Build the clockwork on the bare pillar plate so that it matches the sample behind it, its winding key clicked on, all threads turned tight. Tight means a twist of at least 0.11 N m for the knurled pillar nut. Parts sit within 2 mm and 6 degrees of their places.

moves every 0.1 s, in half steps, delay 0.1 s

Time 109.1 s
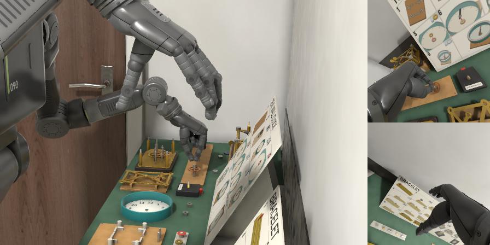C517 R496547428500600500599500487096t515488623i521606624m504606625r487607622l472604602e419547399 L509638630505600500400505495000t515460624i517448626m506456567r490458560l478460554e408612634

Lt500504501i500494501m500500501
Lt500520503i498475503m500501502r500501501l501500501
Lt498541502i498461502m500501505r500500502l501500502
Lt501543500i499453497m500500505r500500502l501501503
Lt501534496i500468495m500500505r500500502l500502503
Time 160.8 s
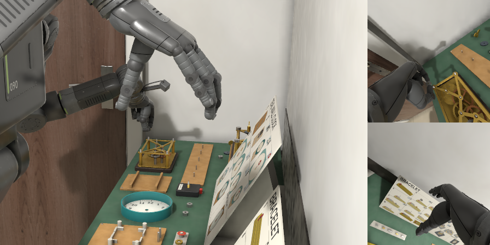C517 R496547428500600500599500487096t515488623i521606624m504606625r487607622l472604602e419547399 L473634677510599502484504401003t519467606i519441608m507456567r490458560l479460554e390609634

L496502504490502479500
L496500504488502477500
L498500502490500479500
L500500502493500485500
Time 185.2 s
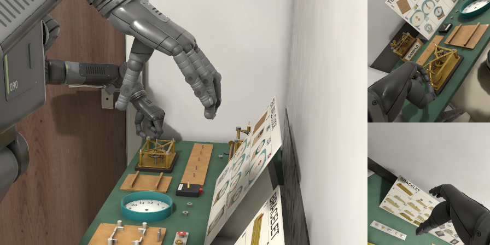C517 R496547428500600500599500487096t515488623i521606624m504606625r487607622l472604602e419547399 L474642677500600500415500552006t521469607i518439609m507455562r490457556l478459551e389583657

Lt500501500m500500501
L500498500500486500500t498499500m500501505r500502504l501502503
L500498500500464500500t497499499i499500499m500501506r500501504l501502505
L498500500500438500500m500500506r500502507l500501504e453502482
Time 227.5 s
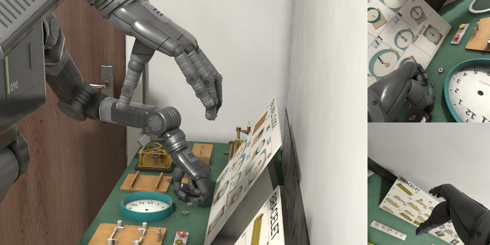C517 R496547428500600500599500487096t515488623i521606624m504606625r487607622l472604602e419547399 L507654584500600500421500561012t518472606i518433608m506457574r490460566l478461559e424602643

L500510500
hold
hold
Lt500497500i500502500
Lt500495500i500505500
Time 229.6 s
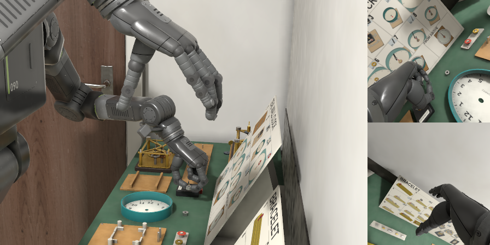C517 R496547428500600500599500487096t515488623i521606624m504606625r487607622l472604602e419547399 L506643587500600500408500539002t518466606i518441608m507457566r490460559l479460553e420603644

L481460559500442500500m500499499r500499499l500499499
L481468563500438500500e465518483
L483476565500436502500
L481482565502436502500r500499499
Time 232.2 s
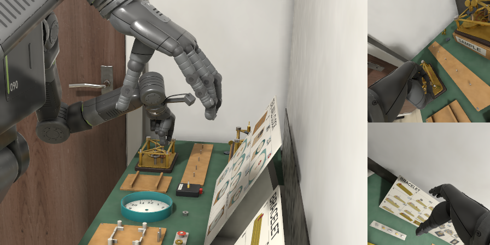C517 R496547428500600500599500487096t515488623i521606624m504606625r487607622l472604602e419547399 L489635644499600502479502402003t518466606i518441608m507456565r490458557l478459552e410614630

L502524500
L500518502
L498512504
L498506506
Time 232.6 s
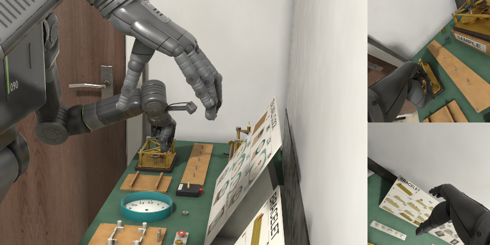C517 R496547428500600500599500487096t515488623i521606624m504606625r487607622l472604602e419547399 L489640644498600504479503402003t518466606i518441608m507456565r490458557l478459552e410615629

L498506506
L500506502t501498500i501505498
L500506500
L500504500
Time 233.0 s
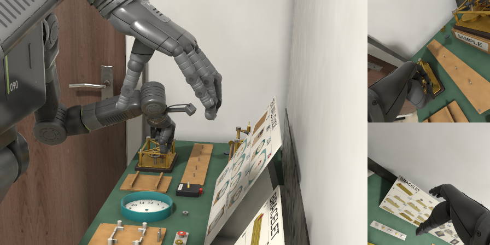C517 R496547428500600500599500487096t515488623i521606624m504606625r487607622l472604602e419547399 L489641644498600504479503402003t518467606i519441608m507456565r490458557l478459552e409615628

L500504500
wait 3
Lt500498500i500502499
L498500498t500501500i500501500
L489500491496500498500i500499500
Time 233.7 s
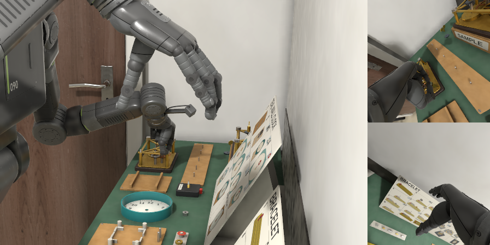C517 R496547428500600500599500487096t515488623i521606624m504606625r487607622l472604602e419547399 L489641644498600504479503402003t519467607i519441608m507456565r490458557l478459552e408615628

L481500486492500497500t500502500i500498500
L495500486t500503500i500499499
L517500489t500502500i500501499e516500501
L525498484i500502498
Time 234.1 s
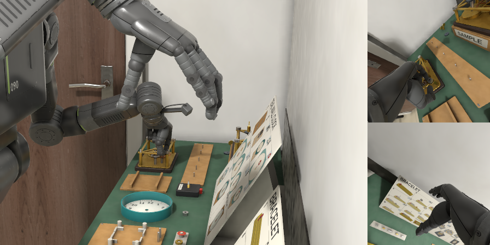C517 R496547428500600500599500488096t515488623i521606624m504606625r487607622l472604602e419547399 L487642643499600500479500402009t519469606i518435610m507456565r490458557l478459552e408615627

L524498482i501504498
L518500495i501506497
L515500519
L508498531500500498500i501505498
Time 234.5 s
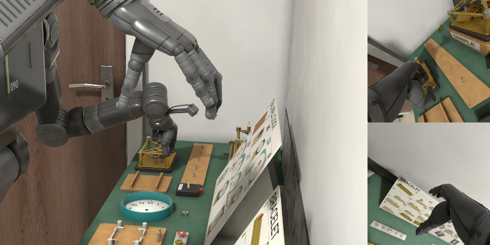C517 R496547428500600500599500487096t515488623i521606624m504606625r487607622l472604602e419547399 L491642641499600500479500402008t519470606i518438608m507456565r490458557l478459552e411615628

L500498528i500499500m500501504r500501502l500501502
L484498519t499500500m500500506r500501504l500501504
L473498512t499500500i499497501m500501507l500501503
L473498514m500500505
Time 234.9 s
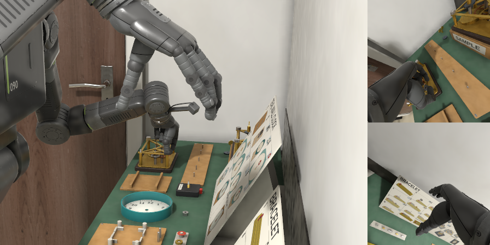C517 R496547428500600500599500487096t515488623i521606624m504606625r487607622l472604602e419547399 L491641646500600500478500402008t520470607i518438607m507456569r490459560l478460555e409615629

L476500518t496498499r500500502l500500502
L481500507r500500502
L485500489t496496498
L492502475t498496498r500500502l501500501
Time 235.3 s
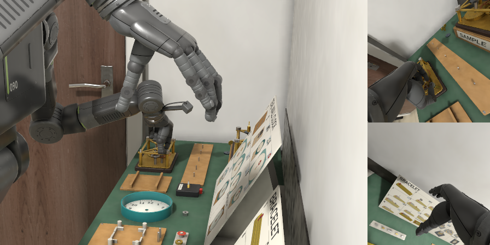C517 R496547427500600500599500487096t515488623i521606624m504606625r487607622l472604602e419547399 L487641647500600500478500402010t518471608i518437608m507456573r490459562l478460557e405614629

L500500474t500499499r500500502l501500501
L516498481t501501500m500500501e518502499
L527498488r500500502l500500501
L529500486r500501501
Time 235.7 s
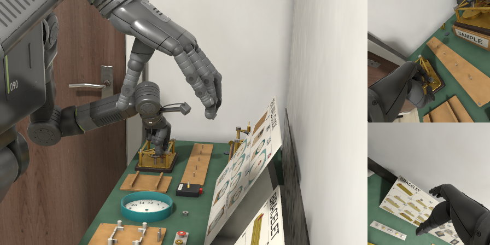C517 R496547428500600500599500488096t515488623i521606624m504606625r487607622l472604602e419547399 L487641643500600500479500402008t517469606i517435609m507456573r490459565l479460558e407615628

L523500484i501504499l500501501
L518500497i501505498
L515500517i501507497
L510500529i501506497
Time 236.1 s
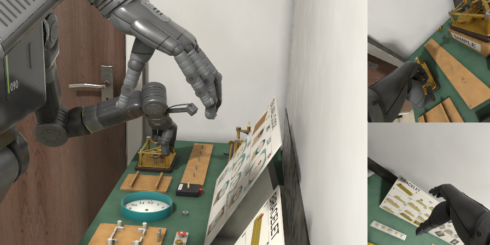C517 R496547428500600500599500487096t515488623i521606624m504606625r487607622l472604602e419547399 L491642642500600500479500402008t517470606i518436608m507456574r490460566l478461559e411615627

L500498528i500501500
L484500519i500499501
L473500512
L473500514t499499500
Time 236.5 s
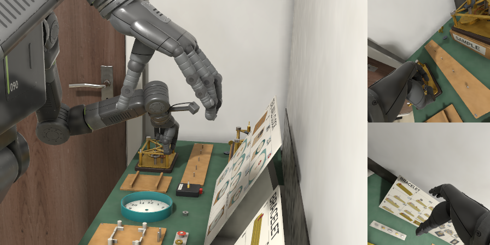C517 R496547428500600500599500487096t515488623i521606624m504606625r487607622l472604602e419547399 L491641646500600500478500402008t520470607i518438608m507456574r490460566l478461559e409615629

L476500518
L479502506t496497499
L485502489t496496498
L492504477e494504496
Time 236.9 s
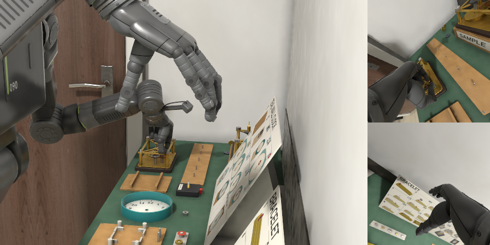C517 R496547427500600500599500487096t515488623i521606624m504606625r487607622l472604602e419547399 L486641646500600500479500402008t518470607i518437608m507456574r490460566l478461559e405615628

L500500474t500500499
L516498481t501501500
L529498488
L529500486
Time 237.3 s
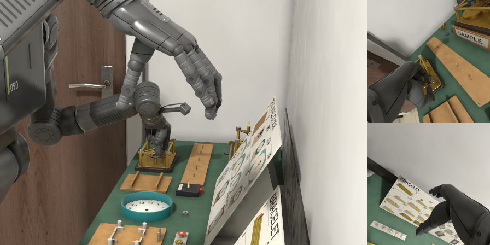C517 R496547428500600500599500488096t515488623i521606624m504606625r487607622l472604602e420547399 L487641643500600500479500402008t517469606i517435609m507456574r490460566l478461559e407615628

L524500482
L518500497i500505498
L515500517i501507497
L508500529i501506497
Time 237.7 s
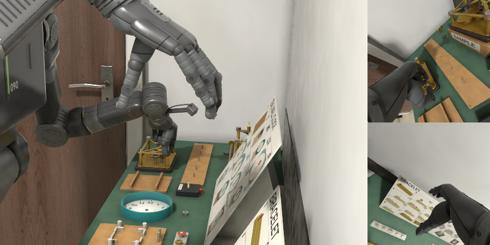C517 R496547428500600500599500487096t515488623i521606624m504606625r487607622l472604602e419547399 L491642642500600500479500402008t517469606i518436608m507456574r490460566l478461559e411616627

L500498528i500501500
L484500519i500499501
L473500512l500500501
L471500514
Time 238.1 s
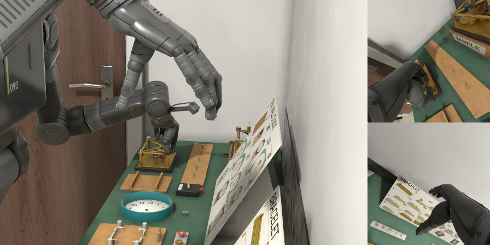C517 R496547428500600500599500487096t515488623i521606624m504606625r487607622l472604602e419547399 L491641646500600500478500402007t518470606i518438607m507456574r490460566l478461559e410615629

L475500518
L479500506t495498499
L485502489t496497498e488498499
L492502477t497497498
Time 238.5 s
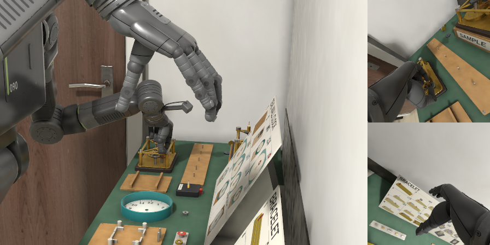C517 R496547427500600500599500487096t515488623i521606624m504606625r487607622l472604602e420547399 L486641646500600500479500402008t517470607i518437608m507456574r490460566l478461560e405615629

L500500474t500499500
L516500481t501500500
L529500488
L529500486
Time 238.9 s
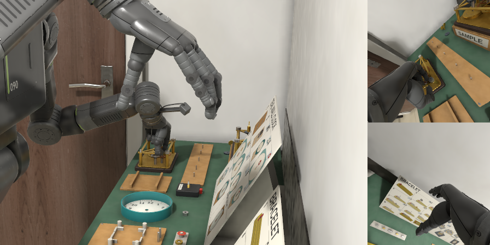C517 R496547428500600500599500488096t515488623i521606624m504606625r487607622l472604602e419547399 L487642643500600500479500402008t517469606i517435609m507456574r490460566l478461560e407615628

L524500482
L514500497i501505498
L505500516
L492500521i501506497
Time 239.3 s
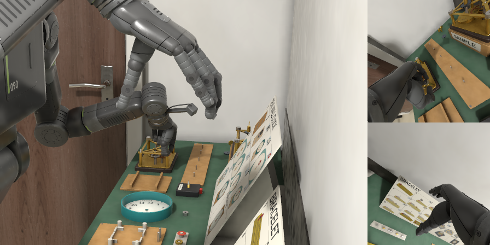C517 R496547428500600500599500487096t515488623i521606624m504606625r487607622l472604602e419547399 L491642642500600500479500402008t517469606i518435608m507456574r490460566l478461560e410616627

L485498515i500501499
Li499499500
hold
hold
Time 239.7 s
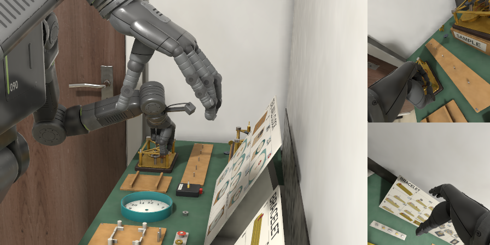C517 R496547428500600500599500487096t515488623i521606624m504606625r487607622l472604602e419547399 L489641644500600500479500402007t517469606i518438607m507456574r490460566l478461560e408615628

Li500500501
L500500500
L492500497
L481500490
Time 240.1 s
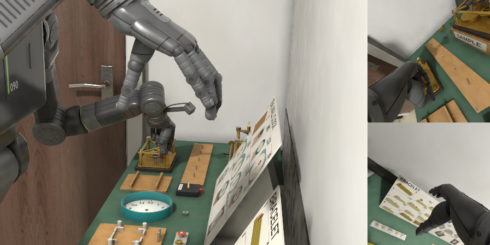C517 R496547428500600500599500487096t515488623i521606624m504606625r487607622l472604602e419547399 L489641644500600500479500402007t517469606i518437608m507456574r490460566l478461560e407615628

L487500489
L509502491
L525500490i500501499
L525500482
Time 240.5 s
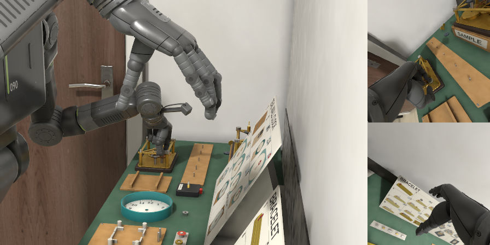C517 R496547428500600500599500488096t515488623i521606624m504606625r487607622l472604602e419547399 L487642643500600500479500402008t517469606i517435609m507456574r490460566l478461560e406616627

L521500488i500504498e520500502
L515500507i501506498
L510500525i501507497
L506498531i500502499
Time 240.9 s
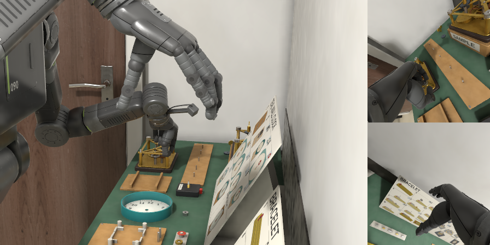C517 R496547428500600500599500487096t515488623i521606624m504606625r487607622l472604602e419547399 L491642642500600500479500402008t517469606i518436608m507456574r490460566l478461560e411616627

L494498524i500499500
L479500514
L471500512i500499501
L473500518
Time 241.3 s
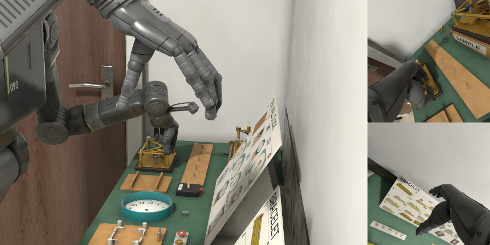C517 R496547428500600500599500487096t515488623i521606624m504606625r487607622l472604602e419547399 L490641646501600500478500402008t521470607i518437607m507456574r490460566l478461560e408615629

L477502514t495498500
L480502498t495497498
L485504483t495496498
L494502473t499498499
